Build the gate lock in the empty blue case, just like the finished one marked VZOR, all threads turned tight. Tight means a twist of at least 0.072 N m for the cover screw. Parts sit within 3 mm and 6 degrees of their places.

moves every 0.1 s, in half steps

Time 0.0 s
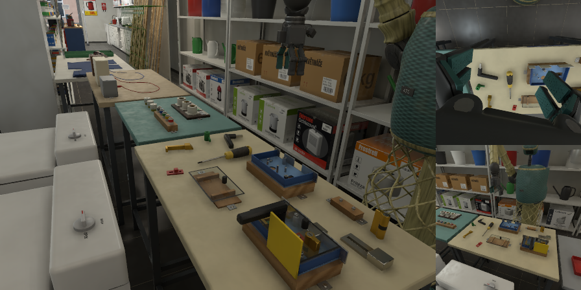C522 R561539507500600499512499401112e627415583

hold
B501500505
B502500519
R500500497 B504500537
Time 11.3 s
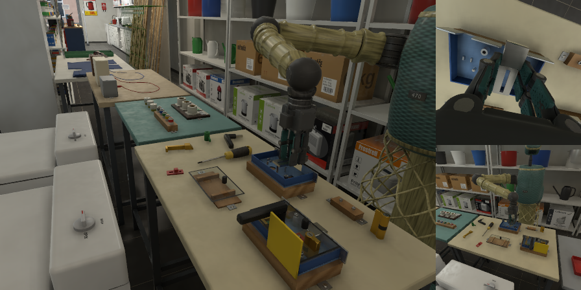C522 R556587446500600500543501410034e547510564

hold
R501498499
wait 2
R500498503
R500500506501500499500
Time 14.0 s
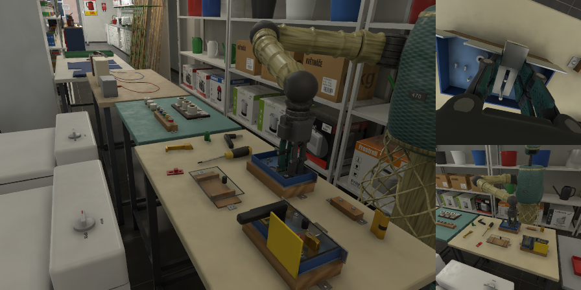C522 R556596447501600501543501410034e547513564

R500502500500500500510
R500502500500500500506
hold
hold
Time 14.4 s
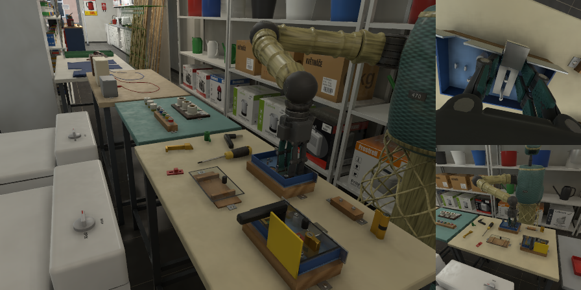C522 R556596447501600501543501410040e547514564

hold
hold
R501484499
R497466500500504500500
R477450503500524500500e501484513
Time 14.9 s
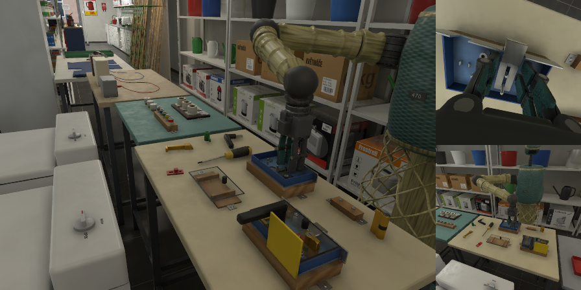C522 R556592447501600501542501409040e547512565

R455446506500550500500
R436462507500570500500
R425482507500580500506
R421494508500584500500
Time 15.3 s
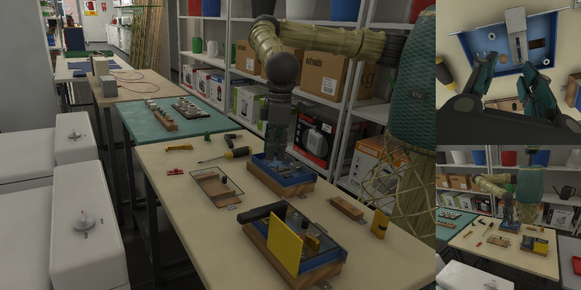C522 R543584448501600501497501400045e547508567

R421498508500586500500
R424500508500586500500e500504500
R422498507499586501500
R422500507499584501500
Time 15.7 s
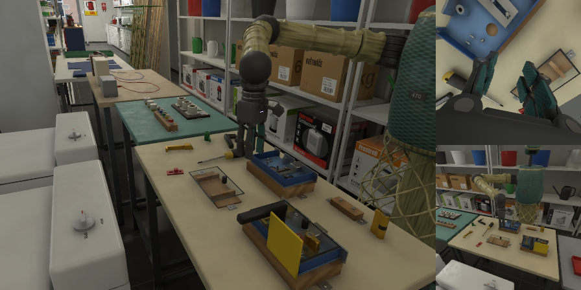C522 R524584450501600500431501427046e547508567

R422498507499584501500
R424500508500586500500
R424500508500586500500
R422500507500584503500
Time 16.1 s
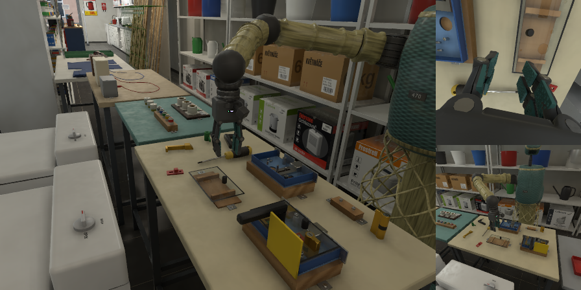C522 R507584452501600499401501483046e547508565

R422498507500584503500
R422498507500586500500e500504477
R424498508500586500500e500510477
R424500508500586503500
